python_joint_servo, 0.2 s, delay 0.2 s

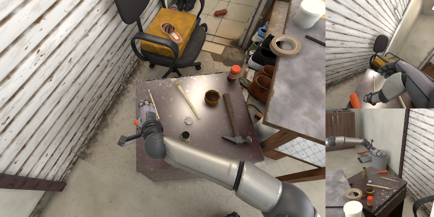R joints 113 -14 51 45 82 48 -73, 700 145 194, 41 32 -86, 86 -45 24, 62, tips 13 2 105, 18 76 106, 3 76 105, -10 77 102. Torso joints 491. Camera 412 122 768, 44 -10 -89, -35 -93 -7
arm.servo_j([1.969, -0.238, 0.896, 0.780, 1.431, 0.839, -1.271])
arm.gripper.move(0.062)
arm.move_thumb(0.013, 0.002, 0.105)
arm.move_index(0.018, 0.076, 0.106)
arm.move_middle(0.003, 0.076, 0.105)
arm.move_ring(-0.010, 0.077, 0.102)
torso.move(0.491)

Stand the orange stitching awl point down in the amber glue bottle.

arm.servo_j([1.972, -0.236, 0.888, 0.791, 1.430, 0.836, -1.260])
arm.move_index(0.018, 0.077, 0.106)
arm.move_middle(0.003, 0.077, 0.105)
arm.move_ring(-0.011, 0.078, 0.102)
torso.move(0.444)
